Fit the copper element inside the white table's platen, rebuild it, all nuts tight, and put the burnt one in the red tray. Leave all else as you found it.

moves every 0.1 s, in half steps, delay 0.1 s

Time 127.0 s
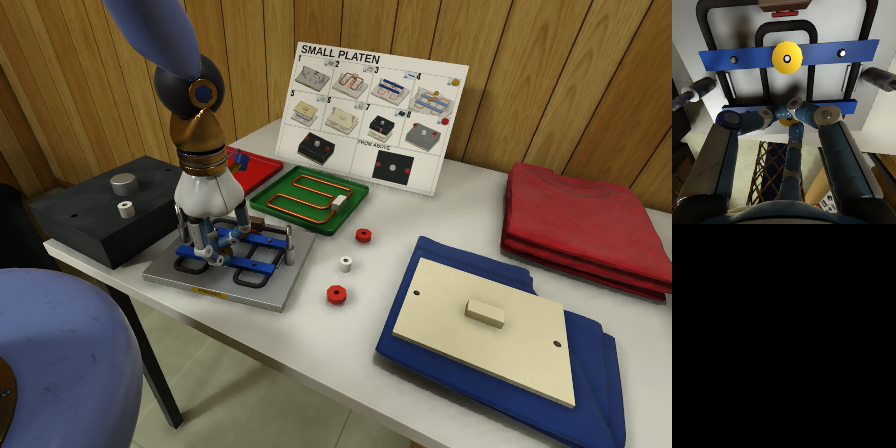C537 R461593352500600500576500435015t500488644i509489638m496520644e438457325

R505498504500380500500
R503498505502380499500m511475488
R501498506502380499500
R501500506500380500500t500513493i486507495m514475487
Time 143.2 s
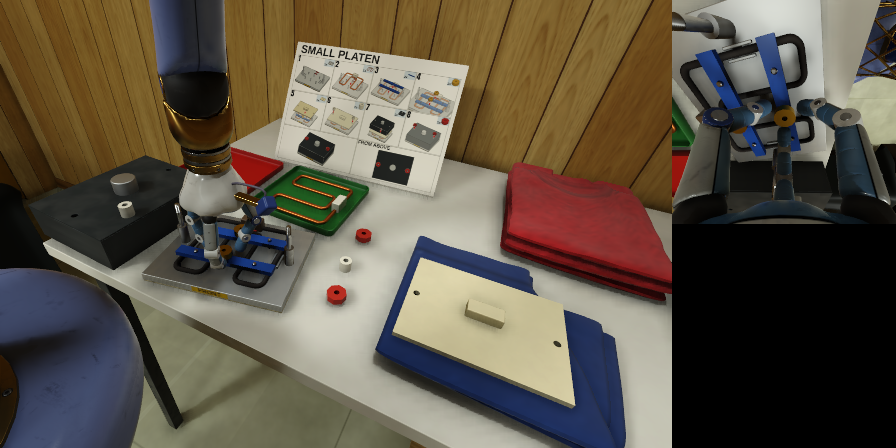C537 R462593352500600500411500454034t500475647i521513647m478513646e475460311

R498500501500614500500
R500500500501614502500
R499500498501616502500
R500498500500616500500
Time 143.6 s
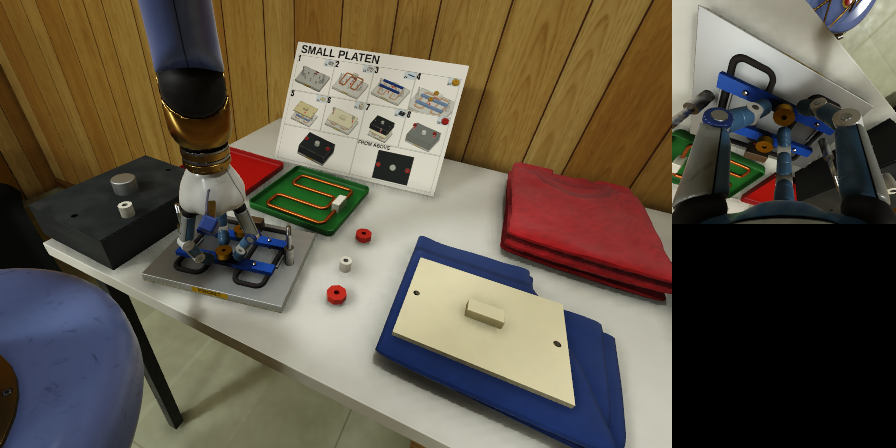C537 R462593352500600501407500538034t500475647i521513647m478513646e467457314

R500498500498616501500
R500500500501616502500
R500500500500614500500
R500500500500614500500
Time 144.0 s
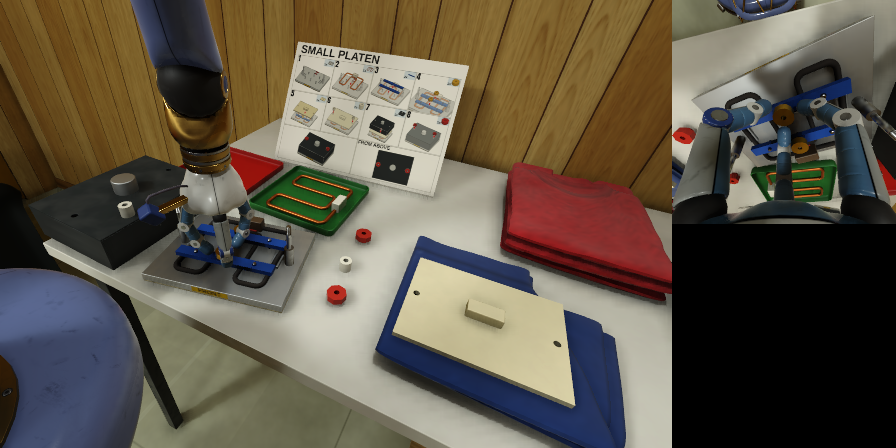C537 R462592352500600500470500595034t500475647i521513647m478513646e459456317

R500500500500616500500
R500500500501616502500
R500500500501614502500
R500500500500614500500
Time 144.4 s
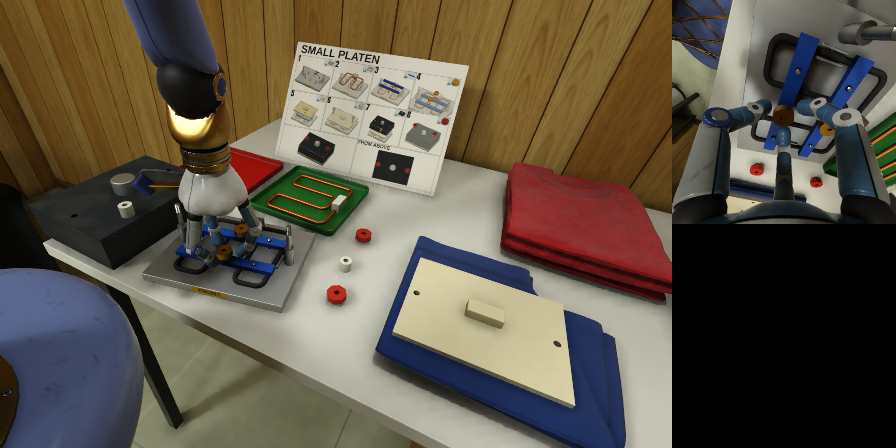C537 R462593352500600500553500585034t500475647i521513647m478513646e452455319

R499500498500616500500
R499498498500616500500
R500500500501614502500
R500500500501614502500
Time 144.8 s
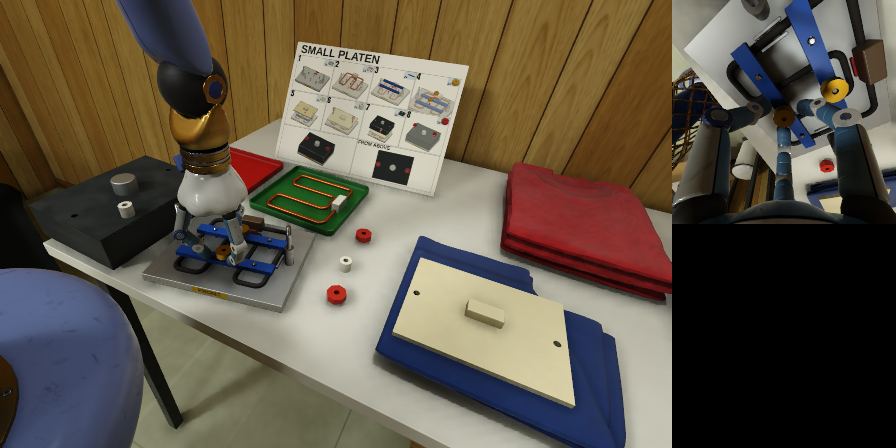C537 R462592351500600500599500514034t500475647i521513647m478513646e445456322

R500500500498614501500e472504510
R500500500498616501500
R500500500500616500500
R500500500500616500500
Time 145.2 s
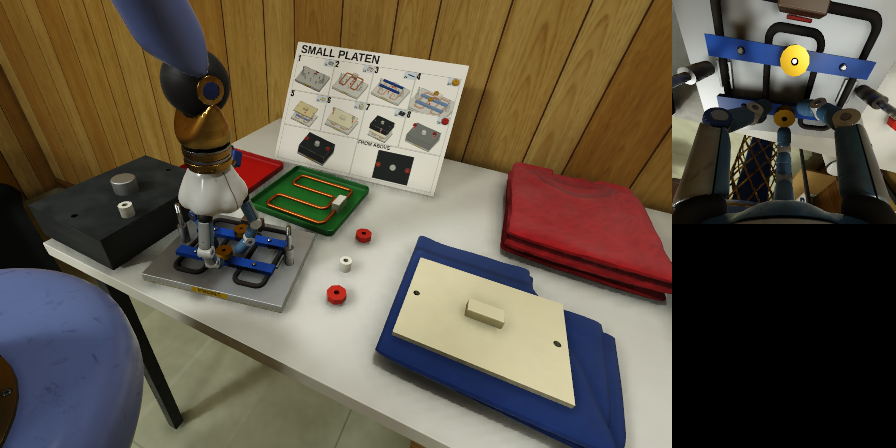C537 R463593352499600499575500434034t500475647i521513647m478513646e439457324

R499500498500614500500
R499500498500614500500
R500500500500608500500
R500500500498568501500
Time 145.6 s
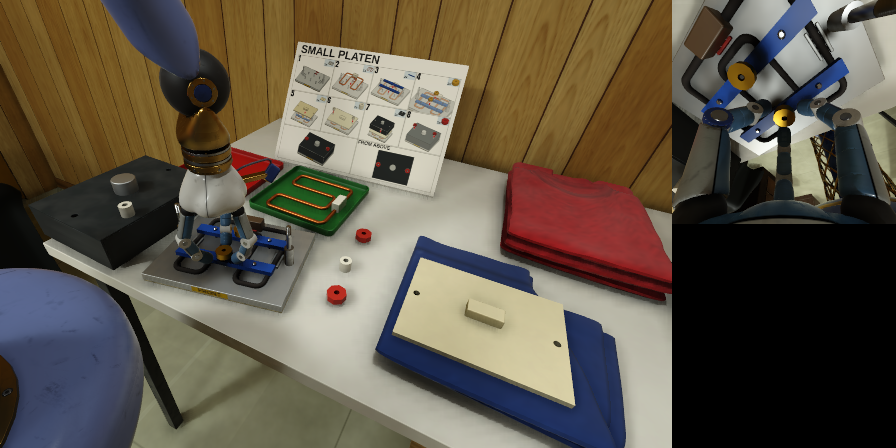C537 R463593352499600500498500400034t500475647i521513647m478513646e431459326

hold
R500500500499502498500
hold
hold
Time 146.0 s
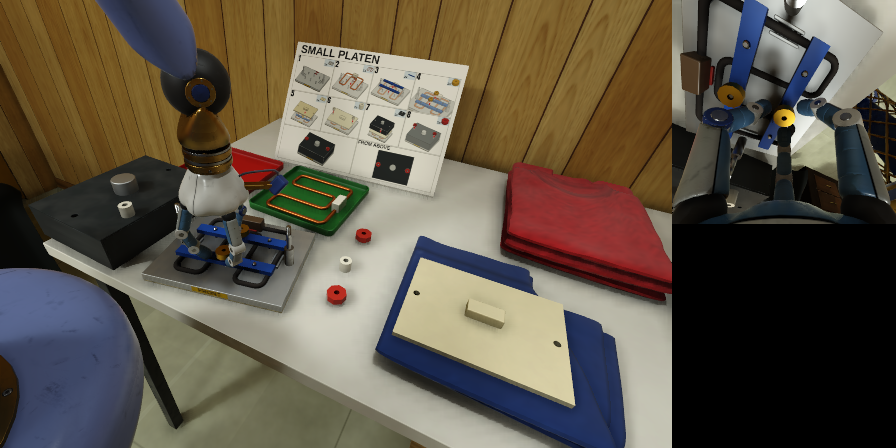C537 R463593352500600500468500405034t500475647i521513647m478513646e428460328

hold
Rt500505500i496497500m504498500
hold
Rt500505500i496497500m504498500
Rt500505500i495497500m504498500
